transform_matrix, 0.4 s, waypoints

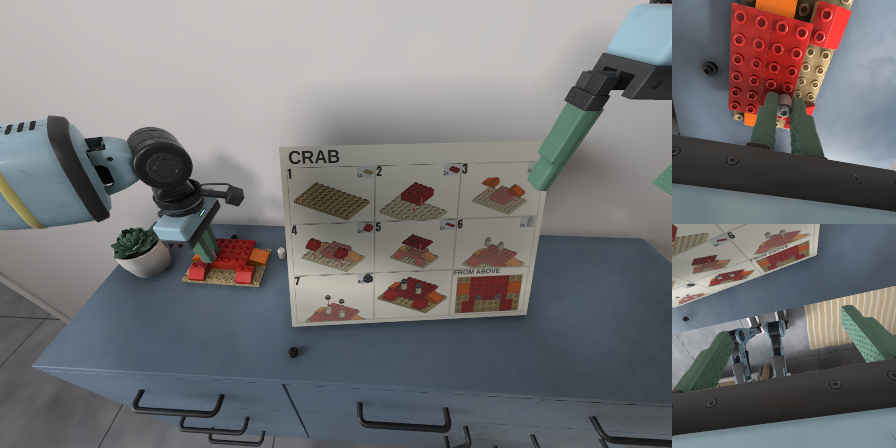R 458 -242 306, 0 0 -100, 0 -100 0, 110. L 559 272 50, 1 0 -100, -100 4 -1, 14. Base. Camera 244 4 434, 73 4 -68, 5 -100 0
right matrix: 1.000 0.000 0.000 0.458 0.000 -1.000 0.001 -0.242 0.000 -0.001 -1.000 0.306; gripper: 0.110
left matrix: -0.037 -0.999 0.008 0.559 -0.999 0.037 0.004 0.272 -0.004 -0.007 -1.000 0.050; gripper: 0.014
base: 0.000 0.000 0.000

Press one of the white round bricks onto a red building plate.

left matrix: -0.037 -0.999 0.008 0.560 -0.999 0.037 0.003 0.272 -0.003 -0.007 -1.000 0.049; gripper: 0.029
